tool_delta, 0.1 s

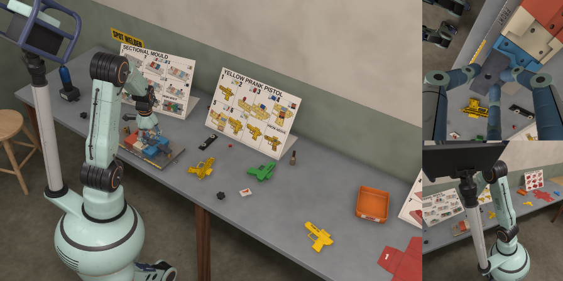R -277 1316 1414, 0 100 1, 54 0 84, 27, tips 0 -27 147, 14 12 144, -14 12 144. Base. Camera 1444, 0 68 73, 100 0 0

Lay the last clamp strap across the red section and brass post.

R500500499500500500485t500514495i495493497m505493497 B507517499
